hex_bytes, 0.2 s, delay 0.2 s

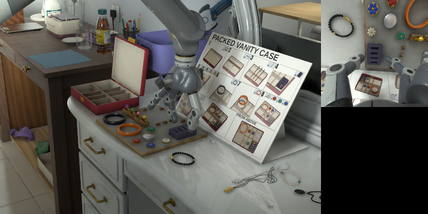R 75 553 1213, 0 100 0, -57 0 82, 55, tips 0 -41 176, 30 124 157, 0 38 178, -30 122 159. Camera 613, 1 39 92, 100 -2 0

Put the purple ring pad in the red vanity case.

7FD7FC80D800800800A1E800800800800800800800800800800800800
